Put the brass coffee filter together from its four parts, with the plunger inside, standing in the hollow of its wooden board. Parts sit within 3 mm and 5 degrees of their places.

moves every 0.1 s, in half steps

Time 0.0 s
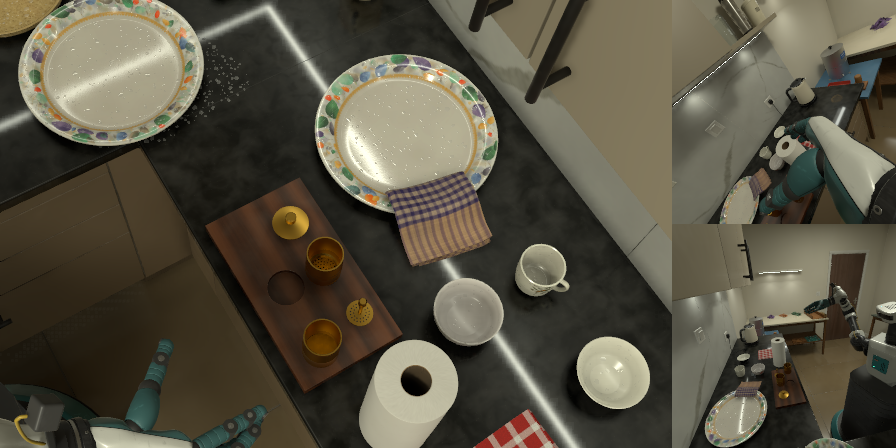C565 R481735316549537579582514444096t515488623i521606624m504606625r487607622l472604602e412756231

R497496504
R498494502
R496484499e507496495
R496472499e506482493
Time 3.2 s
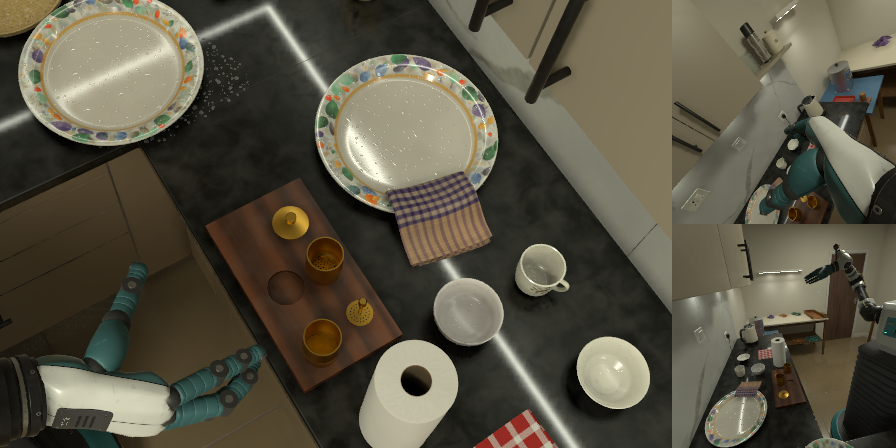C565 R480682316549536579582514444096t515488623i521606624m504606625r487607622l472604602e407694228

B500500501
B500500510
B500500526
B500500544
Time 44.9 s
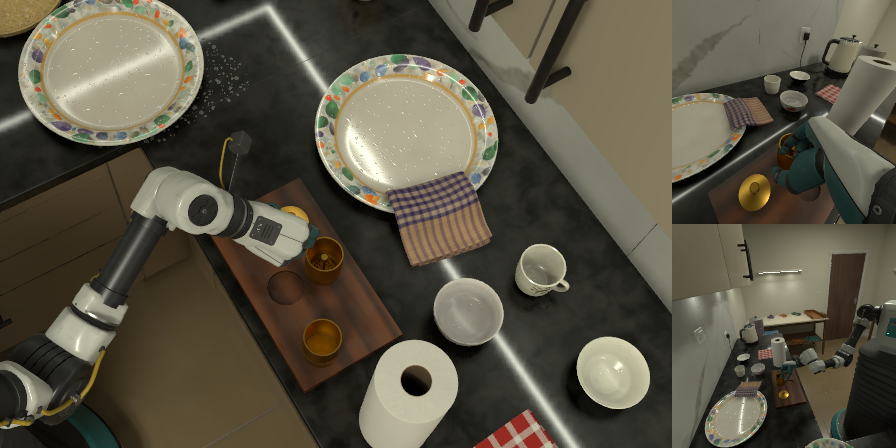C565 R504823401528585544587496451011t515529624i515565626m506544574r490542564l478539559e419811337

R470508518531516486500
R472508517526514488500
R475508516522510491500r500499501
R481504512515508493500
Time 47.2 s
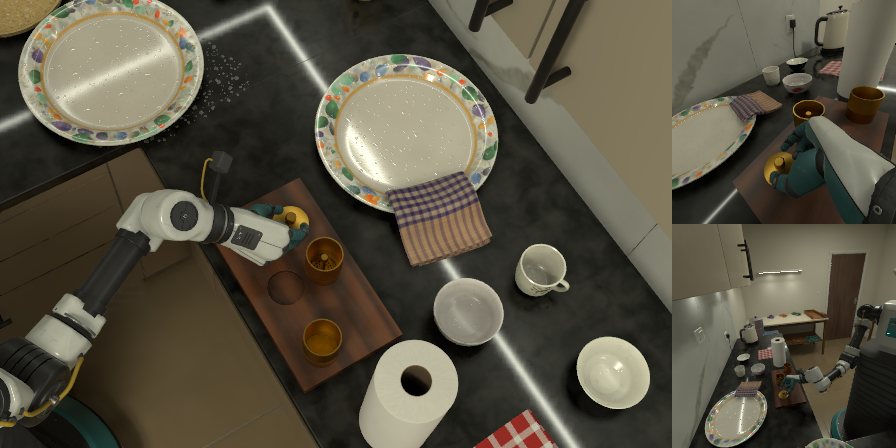C565 R501839411541572557581500442021t515522624i515572626m506544574r490540566l478539559e411814337

hold
hold
hold
Rt500505500i500494500
hold
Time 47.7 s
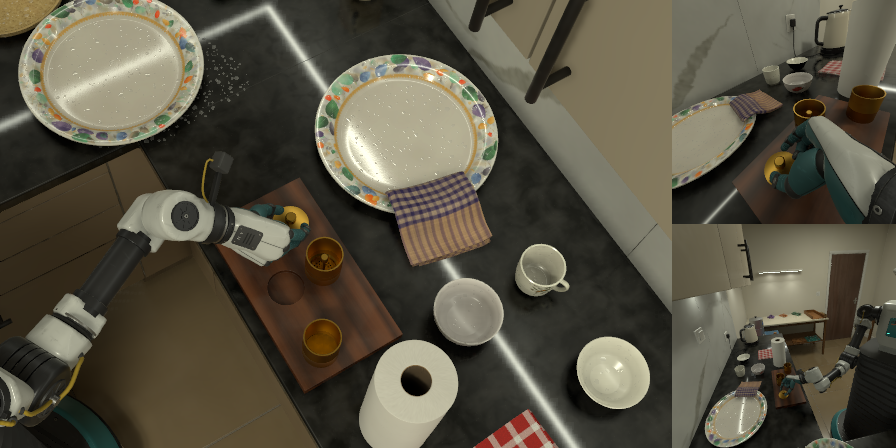C565 R501840411541572557581500442020t515522624i515571626m506544574r490540566l478539559e411814337

Rt500505500i500494500
Rt500504500i500494500
Rt500504500i500494500
Ri500493500
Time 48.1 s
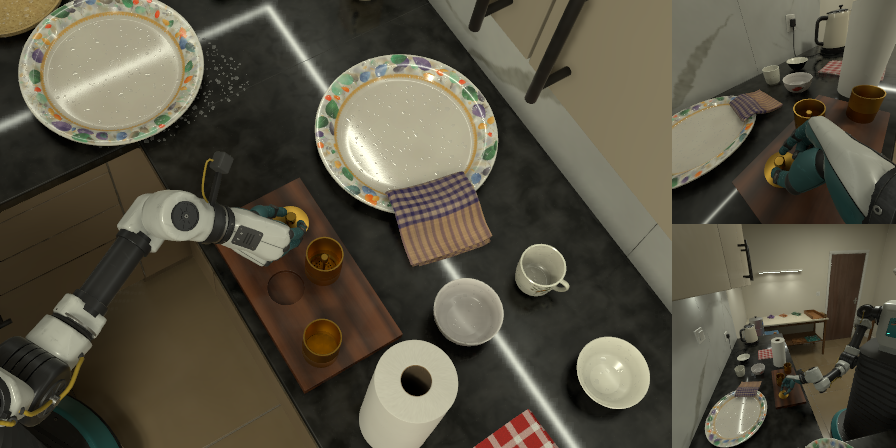C565 R501840411541572557581500442010t515528624i516563626m506544574r490540566l478539559e411814337

Rt500504500i501493500
Rt500504500i501493500
Rt500501500i500496499
Rt500506498i501493497m500500499r500500499
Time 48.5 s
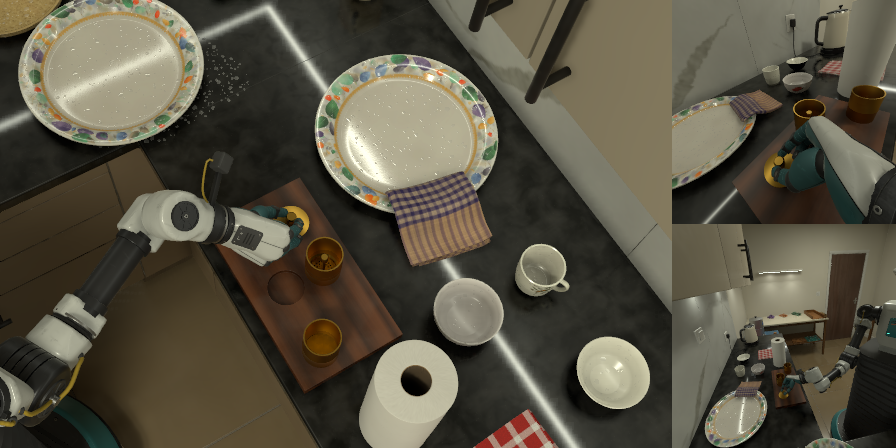C565 R501840411541572557581500442007t515530625i516559627m506544574r490540566l478539559e411814337

Rt501510497i502489496m500500497r500500497l501500497
Rt501513496i502489496
R497490501i502488496m500500497r500500497
R498478499m500500497r500500497l501501498
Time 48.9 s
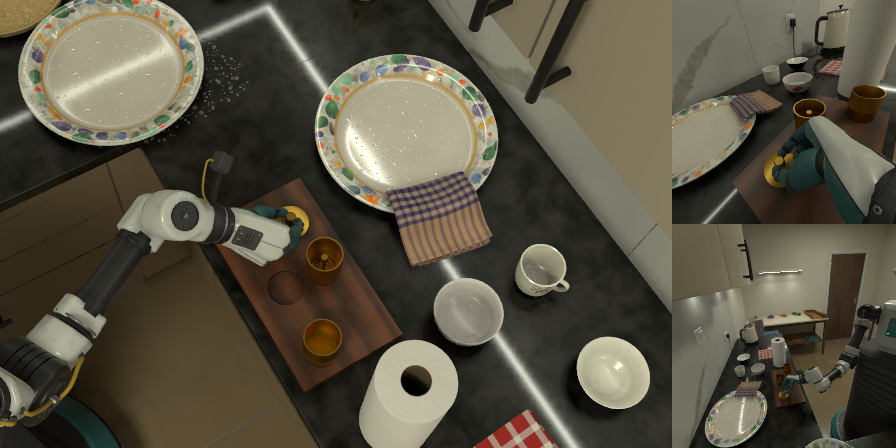C565 R501839411541572557581500442005t515531624i516558626m506544572r490540563l479539556e411814337

R498460499m500500497l501501498
R500444496500502500500m500500497r500500497l500501498
R507428492
R522416482500502500500m500500497r500500497l500500498
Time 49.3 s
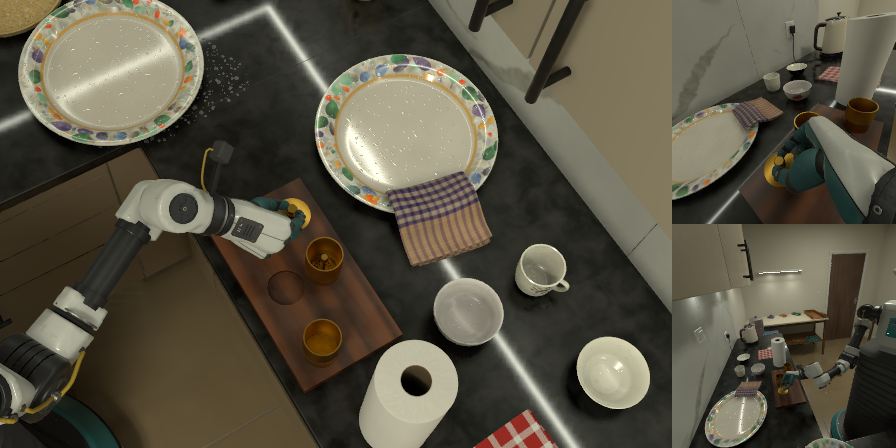C565 R502830411541572556581500441005t515531624i516558626m506544568r491540560l479540554e412813338

R540420468500504500500
R554438452500504500500t502512497m500500497r499501498l500501498
R560458442500504500500
R557480438500504500500m500500497r499501499l500501499
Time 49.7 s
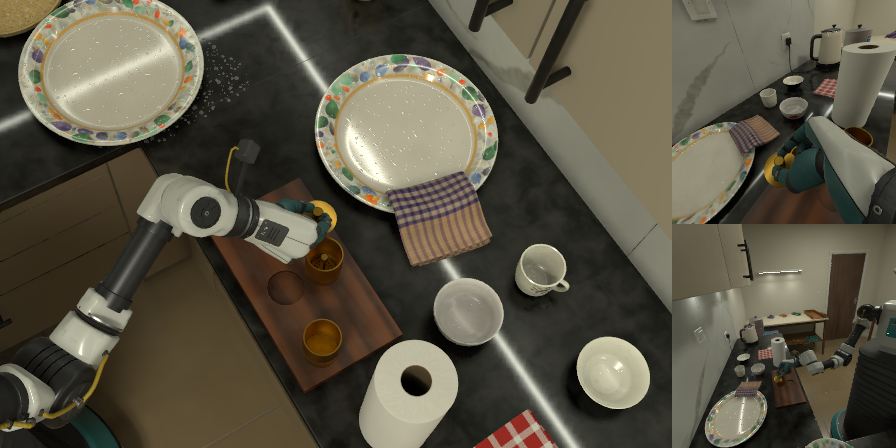C565 R513817402542572555579500439005t515531624i517558626m506544565r490541558l479541552e422811335

R548494441
R536500449m500501498r500501499l500501499
R524500460
R513502471498502499500
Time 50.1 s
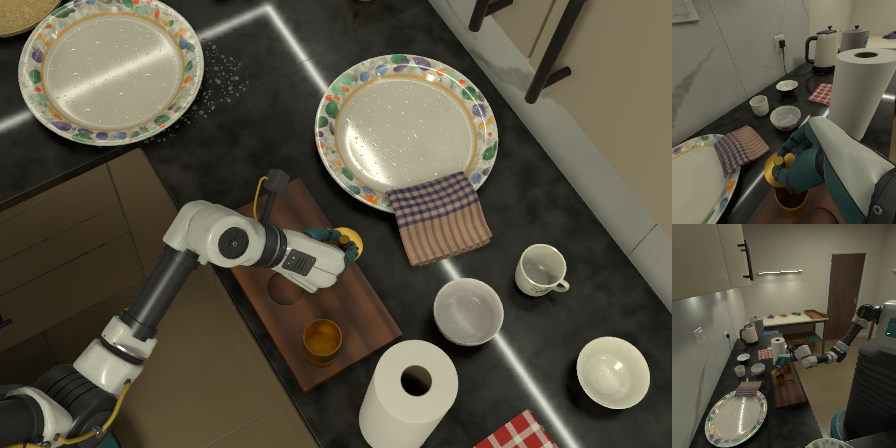C565 R522817391543572555579500438006t515531624i517558626m506545563r490541557l478542551e429812326

R504498482t502512497r500502499
R499498491
hold
R498496499
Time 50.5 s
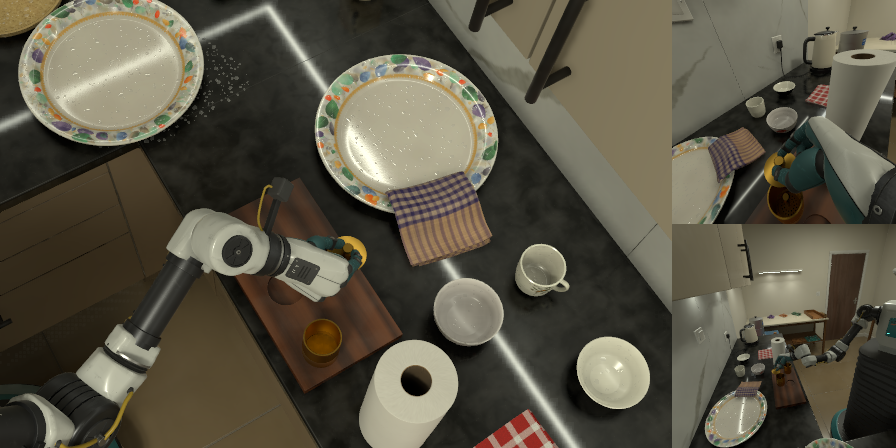C565 R523818389543572554578500438006t515531624i517558626m506545563r490543556l478542551e430812324

hold
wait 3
R487496501502500501500
R476498506
R465500508
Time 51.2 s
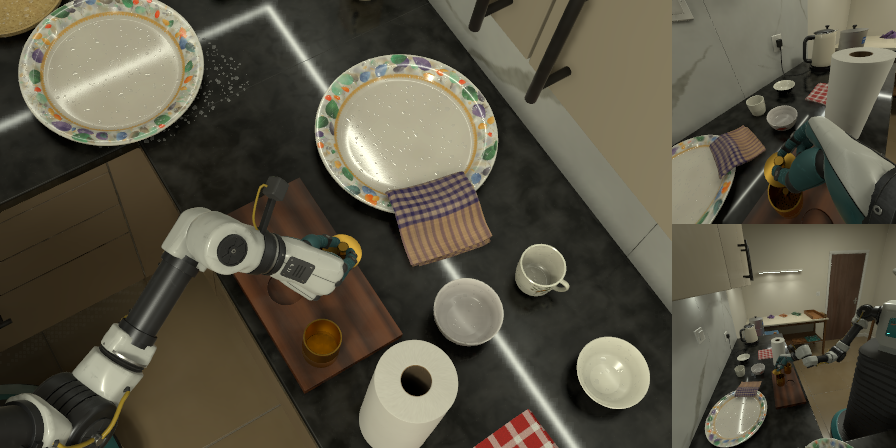C565 R520818390543572555578501438006t515531624i517558626m506545563r490543556l478542551e428813324

R462502509502500501500
R469504508
R481508506501500503500
R491508501
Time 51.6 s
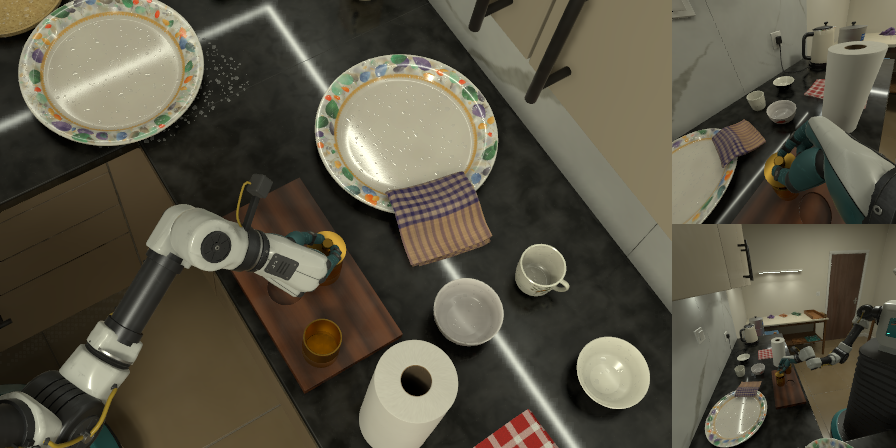C565 R515820391542572555578502438006t515531624i517558626m506545563r490543556l478542551e424814325

R496510500
R496510499t503512497i501488496
R496508499
R496508499
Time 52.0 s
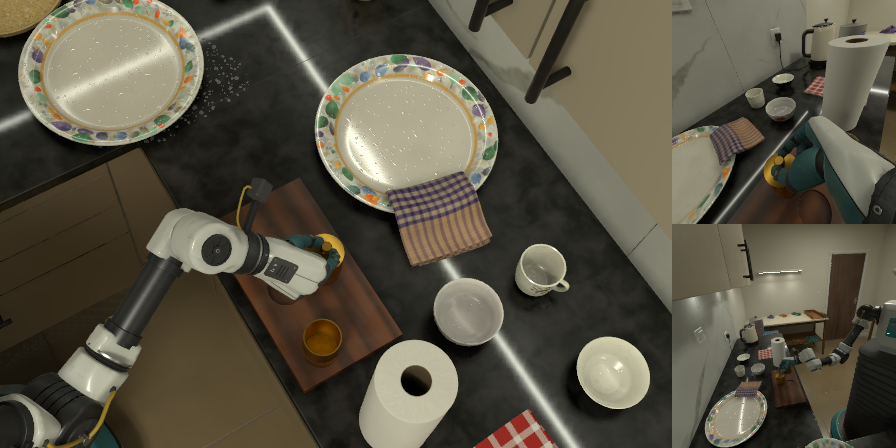C565 R515822391542572555578502438006t517531624i516558626m506545563r490543556l478542551e424815324

R497506501
R497504501
hold
hold
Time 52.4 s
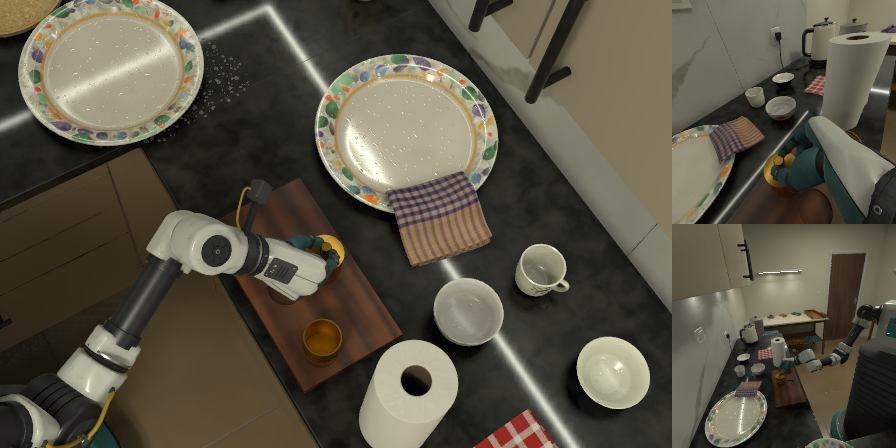C565 R515823391542572555578502438006t517531625i516558626m506545563r490543556l478542551e423815324

hold
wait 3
Rt500512496
Rt500507498i501494498
R496496499t500501500i500499500
